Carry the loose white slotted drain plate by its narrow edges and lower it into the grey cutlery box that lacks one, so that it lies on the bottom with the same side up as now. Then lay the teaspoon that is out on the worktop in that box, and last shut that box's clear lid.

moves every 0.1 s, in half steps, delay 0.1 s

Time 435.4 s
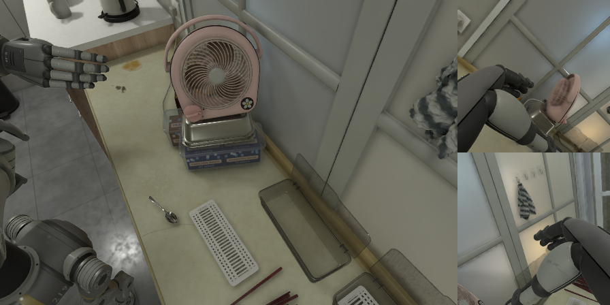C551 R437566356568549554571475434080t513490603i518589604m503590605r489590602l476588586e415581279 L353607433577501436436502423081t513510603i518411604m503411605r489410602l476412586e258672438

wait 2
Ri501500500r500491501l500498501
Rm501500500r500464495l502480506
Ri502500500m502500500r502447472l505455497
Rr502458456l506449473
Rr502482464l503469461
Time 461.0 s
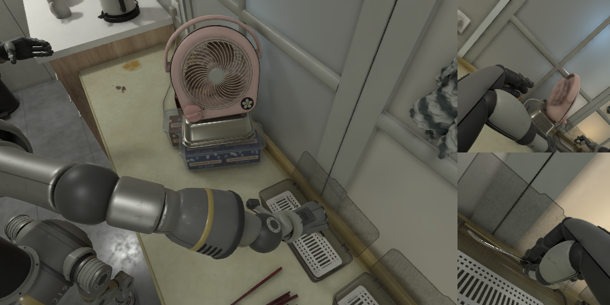C551 R541667329529593522585464540000t513534604i520541605m506543605r492534553l482533547e442596307 L353607433577501436436502423081t513510603i518411604m503411605r489410602l476412586e258672439

R507558505
R505558505
R505552503
R502538502
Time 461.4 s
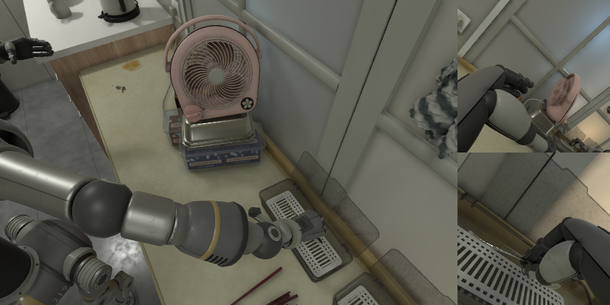C551 R542678329529593522585464540000t513534604i520541605m506543605r492534553l482533547e443607307 L353607433577501436436502423081t513510603i518411604m503411605r489410602l476412586e258672439

R500526498
R500512500
R500504500
hold
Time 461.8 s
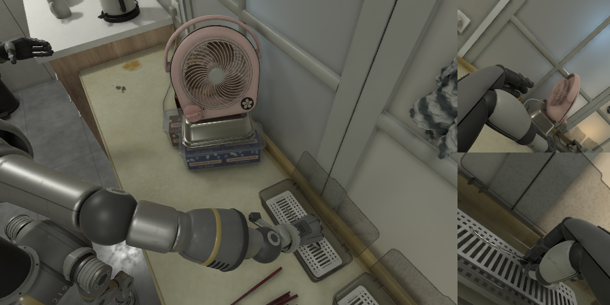C551 R542681329529593522585464540000t513534604i520541605m506543605r492534553l482533547e443611306 L353607433577501436436502423081t513510603i518411604m503411605r489410602l476412586e258672439

hold
Rt500502500
Rt500499500i500501500m500502500
R500500500t500495500i501509501m500507500r500500502l500500501
Rt500491500i500511500m500511501
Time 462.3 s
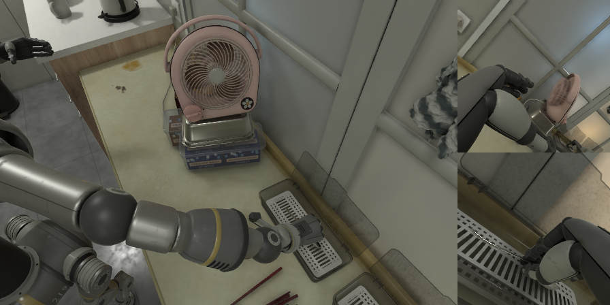C551 R542681329529593522585464540000t512533604i520542605m506544605r492534553l482533547e443611306 L353607433577501436436502423081t513510603i518411604m503411605r489410602l476412586e258672439

Ri500512500l500500501
Rr500500501l500500501
Rl500500501
Ri500501500l500500501
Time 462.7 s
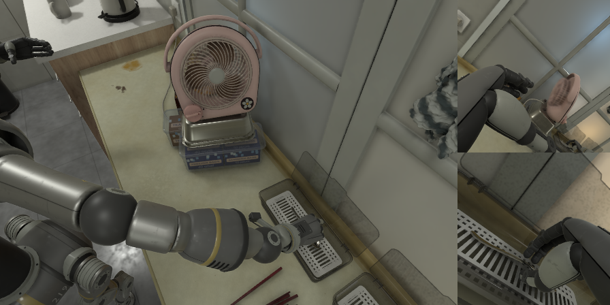C551 R542681329529593522585464540016t512525604i520554605m506554606r492534555l482533549e443611306 L353607433577501436436502423081t513510603i518411604m503411605r489410602l476412586e258672439

hold
hold
R500486500t500498501i500501500m500501500
R500470500t501494501i500504500m500505500
R500452502i500505500
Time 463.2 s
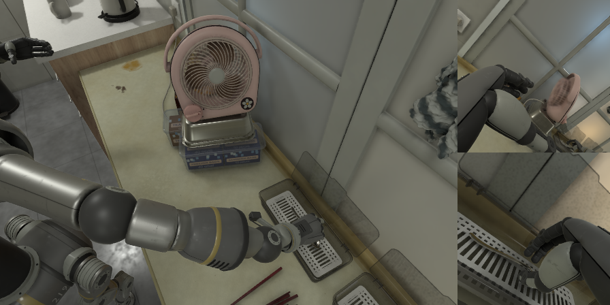C551 R542678329529593522585464539021t512522605i520556605m506556606r492534555l482533550e443608307 L353607433577501436436502423081t513510603i518411604m503411605r489410602l476412586e258672439

R502438500500500498500t500496500
R509426494495502495500
R516418489492504491500
R520414486490504488500
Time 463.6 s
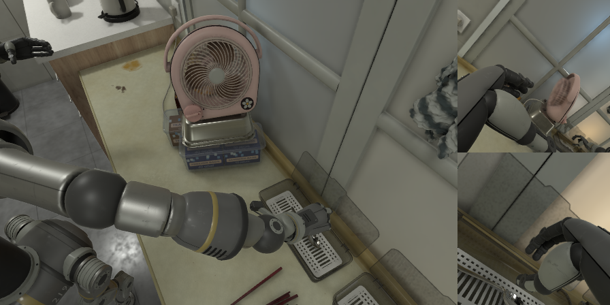C551 R545660327534592518583461539028t513519605i520560605m506559606r492534555l482533550e442596308 L353607433577501436436502423081t513510603i518411604m503411605r489410602l476412586e258672439

R526412483489506486500
R532418488487506486500
R540432497488506488500
R547460512488506492500
